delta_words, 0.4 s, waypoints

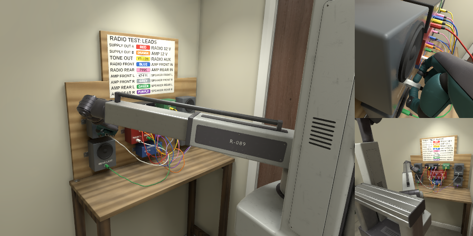R -329 345 1034, -32 88 34, 73 0 68, 0, tips 15 37 105, 20 59 103, 7 33 70, -8 28 64, -18 31 56. Base. Camera 1419, 1 24 97, 100 -2 0

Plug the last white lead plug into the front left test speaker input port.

R down 1 away 1 tipaway 0 open 3t499492500i498506501m500500504r500500503l500500502 B500500500
